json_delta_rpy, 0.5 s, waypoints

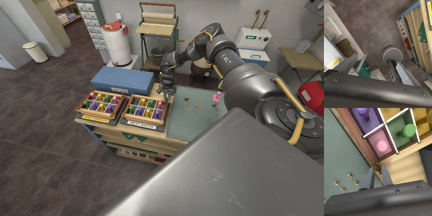R 559 -414 954, 0 0 -100, 91 42 0, 20. L 414 481 1359, 0 0 -100, 0 -100 0, 110. Base. Head -36 53. Camera 110 -44 1605, 49 -36 -80, -59 -81 0

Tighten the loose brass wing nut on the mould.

{"right": {"position": {"x": -0.3, "y": -0.1, "z": -0.3}, "rotation": {"roll": 0.0, "pitch": 0.1, "yaw": -6.8}, "grip": 0.00}, "left": {"position": {"x": 0.0, "y": -0.1, "z": 0.1}}}
